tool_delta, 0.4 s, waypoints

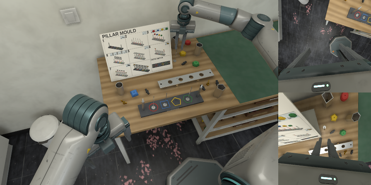R 206 731 812, 0 100 -2, 99 -1 -14, 25. L -121 568 155, 0 100 0, 79 0 62, 128. Base. Camera 897, -4 83 55, 100 5 0

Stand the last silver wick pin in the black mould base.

R541493508500502498500 L500500500500500500500 B500500500
